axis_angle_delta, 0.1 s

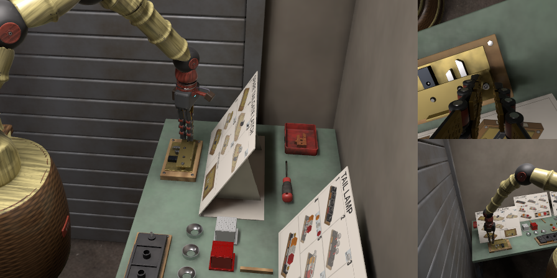R 513 414 76, 0 0 -100, 33 94 0, 16. Base. Camera 647 -972 1078, -4 80 -59, 100 5 0

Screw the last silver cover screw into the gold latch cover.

position: 0.0 0.0 0.0; rotation: -0.55 -0.82 -0.12 0.4
base: 0.0 0.0 0.0
